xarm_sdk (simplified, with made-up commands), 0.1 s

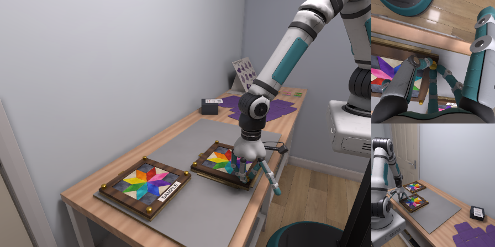R 397 319 61, 0 0 -100, 70 71 0, 14, tips 0 -15 147, 108 -35 134, 9 12 147, -8 12 147, -110 -35 132. Base. Camera 296 937 520, 43 -81 -40, -89 -46 -3
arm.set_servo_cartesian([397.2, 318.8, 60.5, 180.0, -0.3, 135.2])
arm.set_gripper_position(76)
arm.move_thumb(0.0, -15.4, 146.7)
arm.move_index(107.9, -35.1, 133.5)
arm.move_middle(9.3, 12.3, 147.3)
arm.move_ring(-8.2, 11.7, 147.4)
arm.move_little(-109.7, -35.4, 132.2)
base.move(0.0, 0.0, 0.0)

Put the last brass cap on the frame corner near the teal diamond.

arm.set_servo_cartesian([396.9, 318.4, 56.4, 179.8, 0.0, 134.8])
arm.set_gripper_position(0)
arm.move_thumb(0.0, -13.7, 146.3)
arm.move_index(107.7, -35.1, 133.6)
arm.move_middle(8.1, 11.0, 146.7)
arm.move_ring(-6.6, 9.7, 146.3)
arm.move_little(-110.5, -35.4, 131.6)
base.move(-0.1, 0.0, 0.0)
